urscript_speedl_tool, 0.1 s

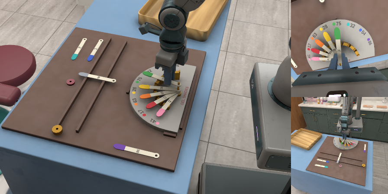R 82 698 761, 1 100 0, 45 -1 89, 13. Camera 1657, 1 71 70, 100 -2 0

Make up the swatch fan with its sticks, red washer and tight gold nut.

speedl(in_tool([0.000, -0.001, 0.026, 0.00, 0.00, 0.00]), a=5)
rq_move(255)
